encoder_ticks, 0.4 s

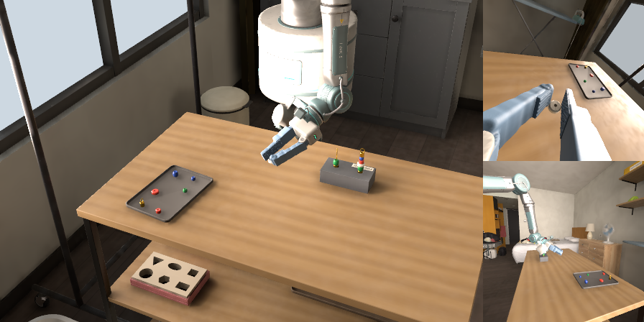R joints -41 63 106 -110 59 -17, 608 232 106, 82 -36 -45, -37 -93 8, 19. Torso joints 266. Base. Camera 1719 968 989, -67 -49 -56, -58 82 -3
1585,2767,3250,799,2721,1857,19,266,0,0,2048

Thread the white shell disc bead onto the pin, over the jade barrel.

1462,2737,3272,917,2741,1842,16,266,0,0,2048
